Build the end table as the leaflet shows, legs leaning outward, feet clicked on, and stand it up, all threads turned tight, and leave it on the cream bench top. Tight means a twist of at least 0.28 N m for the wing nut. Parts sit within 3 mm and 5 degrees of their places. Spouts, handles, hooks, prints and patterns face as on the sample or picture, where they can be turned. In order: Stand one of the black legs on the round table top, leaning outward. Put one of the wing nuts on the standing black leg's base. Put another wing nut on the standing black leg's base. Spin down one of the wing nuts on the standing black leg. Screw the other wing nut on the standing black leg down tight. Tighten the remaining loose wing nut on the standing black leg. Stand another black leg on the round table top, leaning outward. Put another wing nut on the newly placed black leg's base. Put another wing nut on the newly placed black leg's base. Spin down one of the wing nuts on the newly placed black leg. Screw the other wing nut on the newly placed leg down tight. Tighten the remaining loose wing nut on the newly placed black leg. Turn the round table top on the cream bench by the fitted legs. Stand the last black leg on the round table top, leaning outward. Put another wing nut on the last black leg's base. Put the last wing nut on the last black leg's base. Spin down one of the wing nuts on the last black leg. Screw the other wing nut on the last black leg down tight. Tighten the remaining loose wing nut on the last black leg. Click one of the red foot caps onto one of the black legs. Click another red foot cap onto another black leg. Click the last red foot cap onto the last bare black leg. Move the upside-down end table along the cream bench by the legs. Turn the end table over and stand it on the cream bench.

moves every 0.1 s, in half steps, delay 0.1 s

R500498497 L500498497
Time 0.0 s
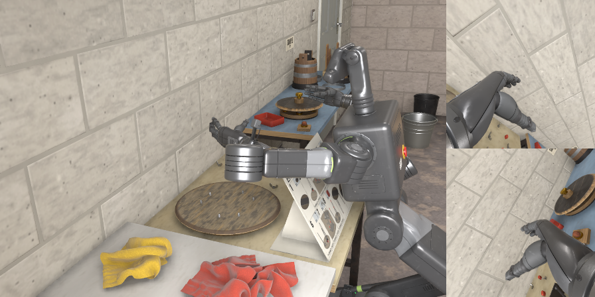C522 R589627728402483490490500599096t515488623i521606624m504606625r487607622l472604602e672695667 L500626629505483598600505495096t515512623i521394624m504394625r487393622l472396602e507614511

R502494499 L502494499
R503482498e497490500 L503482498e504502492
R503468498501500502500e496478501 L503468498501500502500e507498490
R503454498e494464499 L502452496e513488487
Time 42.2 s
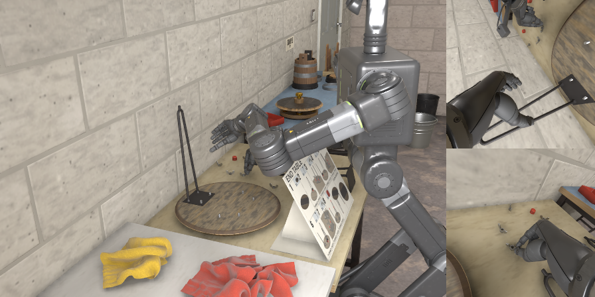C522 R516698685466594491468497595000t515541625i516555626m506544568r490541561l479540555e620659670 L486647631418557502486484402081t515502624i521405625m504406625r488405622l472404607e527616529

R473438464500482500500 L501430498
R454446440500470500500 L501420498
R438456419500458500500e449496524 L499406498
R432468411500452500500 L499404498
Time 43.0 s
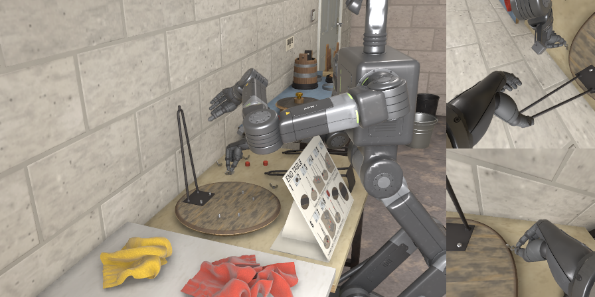C522 R494684655476594475423498564000t515541624i516555626m506544568r490541560l479540554e600658675 L486615630418557502486484402081t515502624i521405625m504406625r488405622l472404607e521599530

R428474404498450501500 L501460498
R430478405500450500500 L502482499
R443500420501458502500
R456524439499468502500
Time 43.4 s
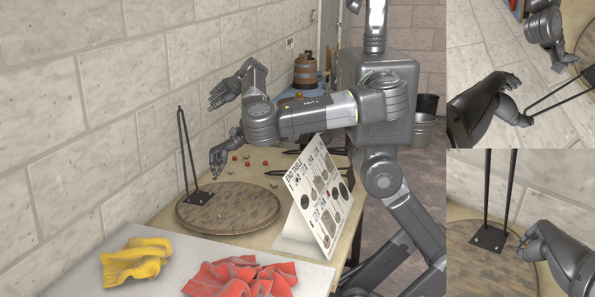C522 R482681640484594470409498541000t515541624i516555626m506544568r490542560l479540554e584655673 L486612631418557502486484402081t515502624i521405625m504406625r488405622l472404607e520596531

R478540465498482501500e480498495
R491538484e493500498
R501526496
L503496497
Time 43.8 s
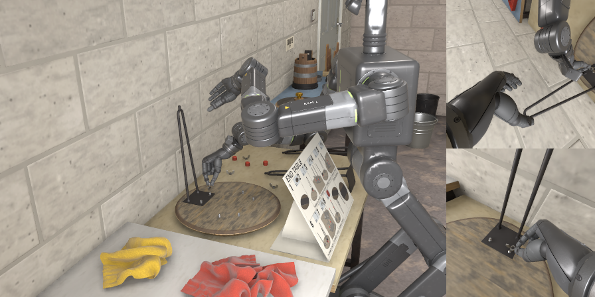C522 R479689635487594468406498533000t515541624i516555626m506544568r490542560l479540554e582655672 L486612631418557502486484402081t515502624i521405625m504406625r488405622l472404607e520596531

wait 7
L503496497
hold
hold
R501498498498500501500
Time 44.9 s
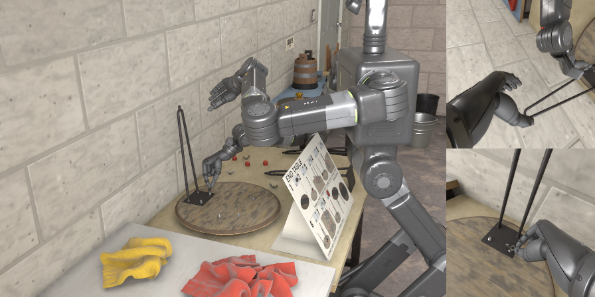C522 R479689635486594468406498534000t515541624i516555626m506544568r490542560l479540554e582655672 L486612630418557502486484402081t515502624i521405625m504406625r488405622l472404607e520596531

R503500497492500502500t503505498
R503504497488500503500
R504504499486500504500 L503498497
R501504498486500504500
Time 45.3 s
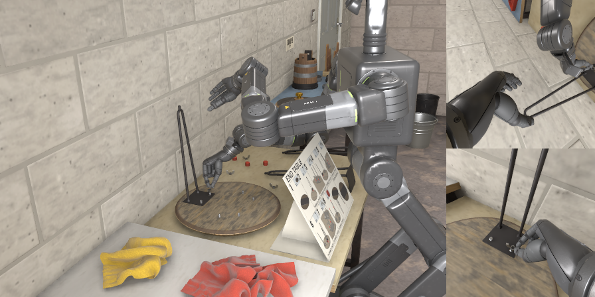C522 R479690635485591462406499534000t516540624i516554625m506544568r490542560l479540554e584655673 L486612630418557502486484402081t515502624i521405625m504406625r488405622l472404607e520596531

R501502498488500503500
R503504497492500502500
hold
R501504498
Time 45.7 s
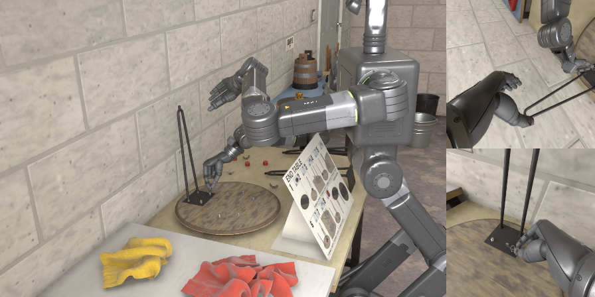C522 R480691635484589457406499534000t516540624i516554625m506544568r490542560l479540554e585656673 L486612630418557502486484402081t515502624i521405625m504406625r488405622l472404607e520596531

R501504498
R501504498
R501502498
R501502498
